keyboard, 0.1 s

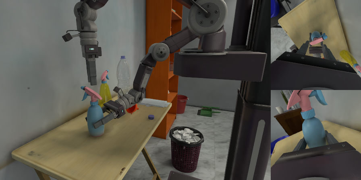R -195 322 643, -74 26 -62, -64 0 77, 68. L -183 138 653, 0 100 0, -41 0 91, 56. Camera 388, 0 27 96, 100 1 0

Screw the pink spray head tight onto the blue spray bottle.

R> x6 L> q11
